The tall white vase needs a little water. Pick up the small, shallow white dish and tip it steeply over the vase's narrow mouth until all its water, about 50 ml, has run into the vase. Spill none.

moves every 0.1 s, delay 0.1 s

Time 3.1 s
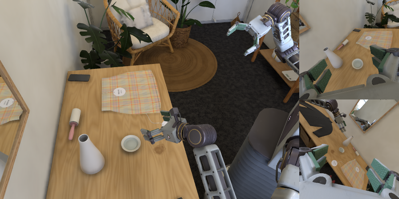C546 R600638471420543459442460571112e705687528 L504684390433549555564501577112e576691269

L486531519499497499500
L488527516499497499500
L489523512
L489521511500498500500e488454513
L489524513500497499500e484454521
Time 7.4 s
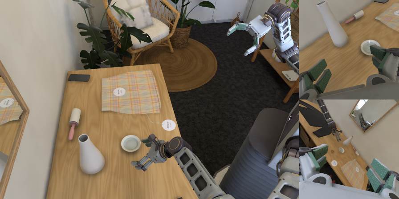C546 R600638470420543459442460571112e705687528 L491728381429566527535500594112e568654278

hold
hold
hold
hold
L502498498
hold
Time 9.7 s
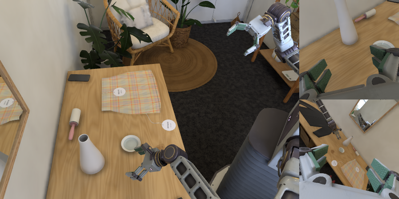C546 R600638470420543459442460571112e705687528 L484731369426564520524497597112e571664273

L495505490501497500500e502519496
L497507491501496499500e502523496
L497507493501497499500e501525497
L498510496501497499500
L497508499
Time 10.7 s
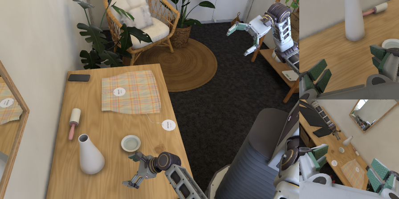C546 R600638470420543459442460571112e705687528 L479742368427566516515493599112e570685273

L501509515501501499500e494522511
L502509518e492522514
L503507521500502499500e491519515
L503506522500502499500e491517515
L503504523500503500500e491515516
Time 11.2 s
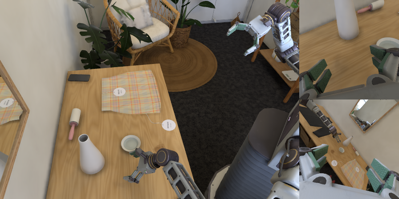C546 R600638470420543459442460571112e705687528 L479748378429568518517492598112e567694280

L504504525500503500500e491514516
L504503526499503500500e490513518
L504501526499503500500e490511518
L505499526499504501500e491509517
L505499525499504501500e491508517
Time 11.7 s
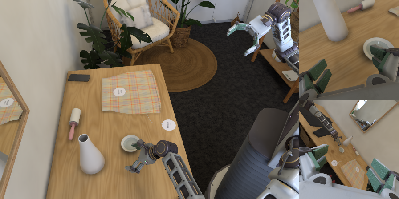C546 R600638471420543459442460571112e705686528 L481750392430568521523493597112e562700288

L504498524499503501500e491507517
L504497523499503501500e491506517
L505496522499504502500e492504516
L505496520499504502500e493503515
L504495518499503501500e493502515
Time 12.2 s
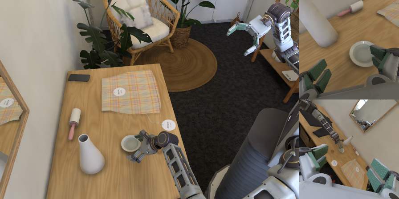C546 R600638471420543459442460571112e705686528 L483749405430567524530496595112e557702296

L504496517499503501500e493502514
L504496515499503501500e494502513
L503495513499502502500e495501511
L502495511499502502500e495499510
L503496509
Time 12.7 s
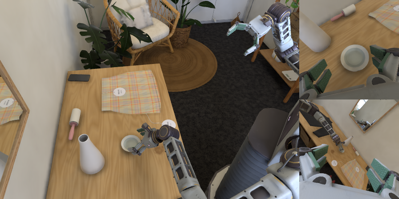C546 R600638471420543459442460571112e705687528 L484748413429566526534499594112e554702302

L503497506
L502498503500501500500
L501498501
hold
hold
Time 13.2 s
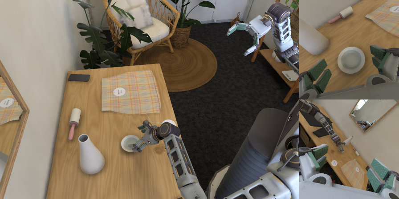C546 R600638471420543459442460571112e705687528 L484747415430566527535500594112e554702303

L500501500
L500505500
L500512500
L499518500
L496520501
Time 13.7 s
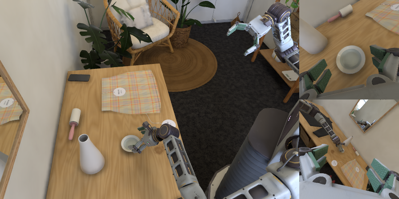C546 R600638471420543459442460571112e705687528 L483754415430566527535500594112e554704304

L494519502
L491517503
L487514504
L484509506
L484504506
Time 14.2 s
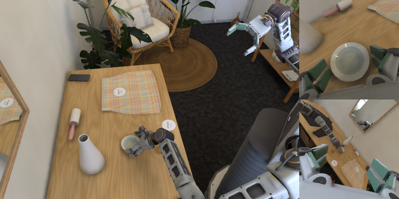C546 R600638471420543459442460571112e705687528 L476762418430566527535500594112e554708309

L486501505
L490499504
L495498502
L497497500
hold
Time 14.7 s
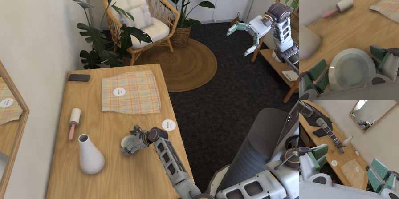C546 R600638471420543459442460571112e705687528 L472763419430566527535500594112e553709313

hold
L501498500500500501496
hold
hold
L501499500500500500496
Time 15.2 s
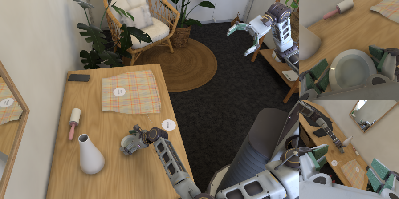C546 R600638471420543459442460571112e705687528 L472763419429565527535500594108e553709313

hold
L501499500500500500490
L501499500500500500490
L501499500500500500490
hold
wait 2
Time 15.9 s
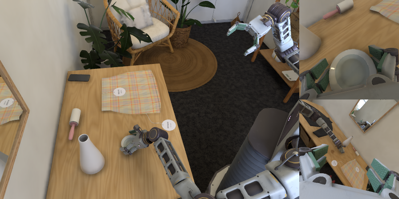C546 R600638471420543459442460571112e705687528 L472762419429565527535500594107e553709313

L501497500
L501493500e497495502
L501488499
L500480499
L499475499500499500500
L497467499500497500500
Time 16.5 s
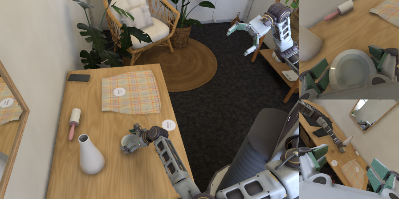C546 R600638471420543459442460571112e705687528 L472756419429565526535500594107e552706312

L496463499500496500500
L494458498500494500500
L492455497500491500500
L489453496500489500500
L487454495499487500500
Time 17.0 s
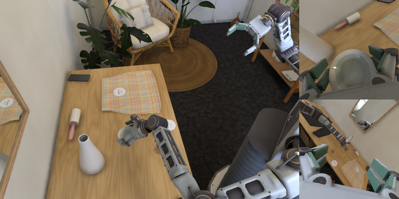C546 R600638471420543459442460571112e705687528 L468736418427565518524500597107e549701316

L484455493500485500500
L483458493500484500500
L481460492500484500500
L480463491500485500500e492482528
L479466489500486500500e492475524
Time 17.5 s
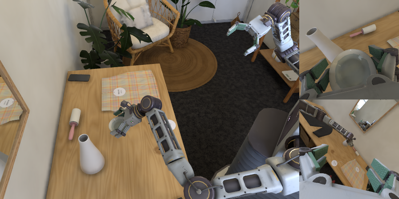C546 R600638471420543459442460571112e705687528 L458714414425566497496500600107e545694329

L479469488500487501500e494475521
L479474488500489501500e495476520
L480478488500492501500e497479515
L484484489500495500500
L487488490500497500500
